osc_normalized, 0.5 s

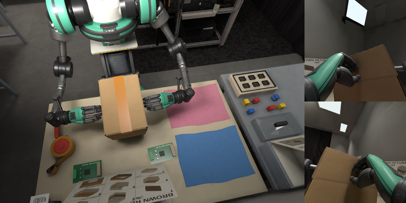R 466 -113 995, -19 91 -36, 46 40 79, 18, tips 15 31 125, 21 63 125, 4 63 126, -12 64 122, -28 66 109. L 466 115 989, -20 -91 -36, -46 41 -79, 17, tips 15 -31 124, 21 -63 125, 4 -63 126, -12 -64 122, -27 -66 109. Base. Camera 897 48 1711, -50 11 -86, 22 98 0

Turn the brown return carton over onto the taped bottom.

[0.000, 0.000, 0.000, 0.000, 0.000, 0.000, 0.48, 0.000, 0.000, 0.000, 0.000, 0.000, 0.000, 0.000, 0.000, 0.000, 0.000, 0.000, 0.000, 0.000, 0.000, 0.000, 0.000, 0.000, 0.000, 0.000, 0.000, 0.000, 0.48, 0.000, 0.000, 0.000, 0.000, 0.000, 0.000, 0.000, 0.000, 0.000, 0.000, 0.000, 0.000, 0.000, 0.000, 0.000, -0.006, 0.099, -0.053]
